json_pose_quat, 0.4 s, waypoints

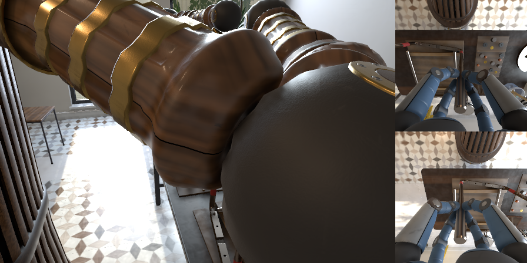R 471 -225 370, -2 0 -100, 71 71 -1, 15, tips 0 -18 177, 17 -1 176, 0 16 176, -18 -1 177. L 515 101 370, -3 0 -100, -71 70 2, 16, tips 0 15 181, 20 0 179, 0 -21 181, -20 0 180. Base. Camera 228 -695 685, 24 88 -40, 97 -26 1
{"right": {"position": [0.471, -0.225, 0.370], "rotation": [0.010, -0.382, -0.924, 0.004], "gripper": 0.015, "thumb": [0.000, -0.018, 0.177], "index": [0.017, -0.001, 0.176], "middle": [0.000, 0.016, 0.176], "ring": [-0.018, -0.001, 0.177]}, "left": {"position": [0.515, 0.101, 0.370], "rotation": [0.012, 0.385, -0.923, -0.005], "gripper": 0.016, "thumb": [0.000, 0.015, 0.181], "index": [0.020, 0.000, 0.179], "middle": [0.000, -0.021, 0.181], "ring": [-0.020, 0.000, 0.180]}, "base": [0.000, 0.000, 0.000]}

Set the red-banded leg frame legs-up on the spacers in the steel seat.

{"right": {"rotation": [0.010, -0.382, -0.924, 0.003], "gripper": 0.000, "thumb": [0.000, -0.011, 0.173], "index": [0.004, 0.000, 0.169], "middle": [0.000, 0.007, 0.171], "ring": [-0.008, 0.000, 0.172]}, "left": {"position": [0.516, 0.101, 0.369], "gripper": 0.000, "thumb": [0.000, 0.002, 0.173], "index": [0.001, 0.000, 0.170], "middle": [0.000, -0.002, 0.170], "ring": [0.000, 0.000, 0.169]}}
